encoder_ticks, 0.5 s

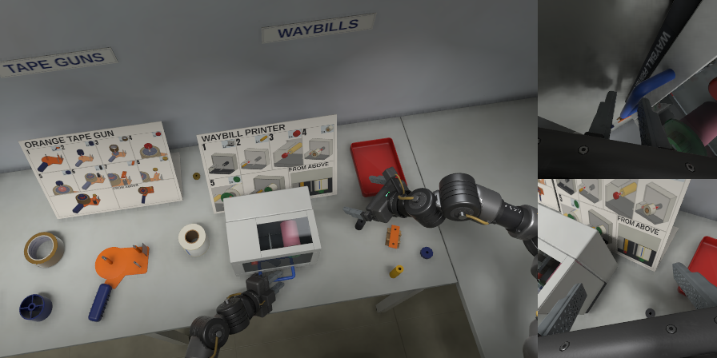R joints 63 51 -60 113 -60 -31 -75, 612 -254 258, 64 30 -71, 43 -90 1, 110. L joints 31 24 -50 84 -42 -11 -18, 534 26 36, 29 -77 -57, 74 -20 64, 28. Torso joints 876. Camera 300 134 1293, 40 -16 -90, -40 -92 -2
2769,2633,1366,3331,1364,1691,1200,110,2399,2319,1481,3005,1572,1918,1840,28,876

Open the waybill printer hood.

2769,2634,1366,3333,1363,1690,1201,110,2395,2326,1484,3025,1569,1910,1849,6,876
